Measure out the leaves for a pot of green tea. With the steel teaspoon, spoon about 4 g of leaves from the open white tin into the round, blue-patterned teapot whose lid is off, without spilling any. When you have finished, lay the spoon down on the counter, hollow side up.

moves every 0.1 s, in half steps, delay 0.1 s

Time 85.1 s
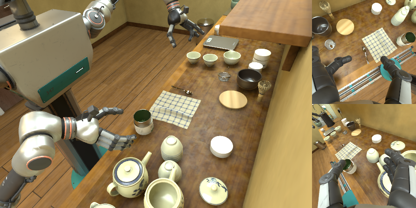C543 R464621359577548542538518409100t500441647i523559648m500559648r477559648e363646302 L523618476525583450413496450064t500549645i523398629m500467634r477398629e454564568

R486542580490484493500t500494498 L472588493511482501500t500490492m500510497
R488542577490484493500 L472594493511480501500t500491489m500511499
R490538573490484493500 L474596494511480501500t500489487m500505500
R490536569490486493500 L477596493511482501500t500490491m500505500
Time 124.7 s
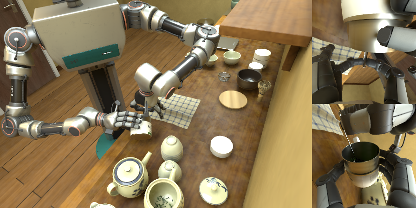C543 R470656385597506478498406466079t500447645i523540646m500544646r477543646e330660400 L475657406482596522402481503003t500513629i523423645m500493631r477416643e546601450

L501512503470500503500e527496540
L503514504468500506500
L503514504466500505500
L502518501462500505500
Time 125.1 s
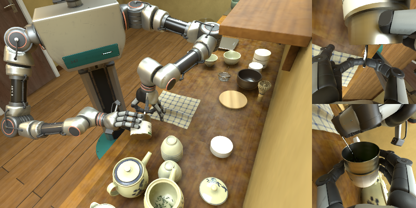C543 R471656385597506478498406466079t500447645i523540646m500544646r477543646e330660400 L476660406479598495403479509003t500513629i523423645m500493631r477416643e552602460

L500516500463500506500
L500512500470500505500
L500506500480498495500
L499502502488498479500
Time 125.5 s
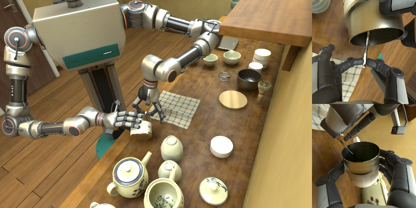C543 R471656386597506478498406466079t500447645i523540646m500544646r477543646e330660400 L476662406480595476402483513003t500513629i523423645m500493631r477416643e555603468

L499498502495498470500
L498496504496496473500
L499494506504498493500
L501490507515502523500
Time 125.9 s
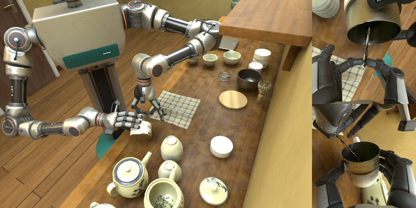C543 R470656385597506478498406466079t500447645i523540646m500544646r477543646e330660400 L475662407493597475401495511003t500513629i523423645m500493631r477416643e553601461

L504488506522502545500
L504488504525500553500
L502490505519500543500
L500494509506500523500
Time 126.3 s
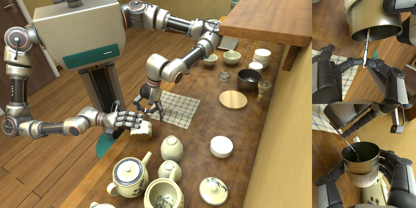C543 R471656386597506478498406466079t500447645i523540646m500544646r477543646e330660400 L475659408462592491408462509003t500513629i523423645m500493631r477416643e557605472

L500500522496500500500
L501504534486500484500
L499506538482500478500
L501506534485500477500
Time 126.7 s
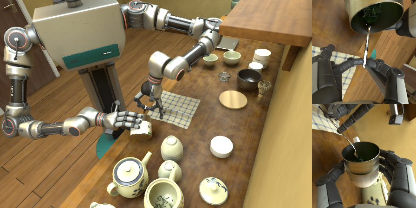C543 R470656385597506478498406466079t500447645i523540646m500544646r477543646e330660400 L476660414469593483405470512003t500513629i523423645m500493631r477416643e558604476

L502504523490500484500
L500502509495500493500
hold
hold
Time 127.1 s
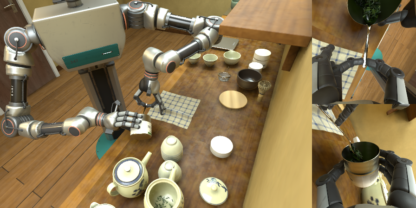C543 R470656385597506478498406466079t500447645i523540646m500544646r477543646e330660400 L476660417476595478403478513003t500513629i523423645m500493631r477416643e559603477

hold
hold
L501498503e500492500
L503498513500500496500
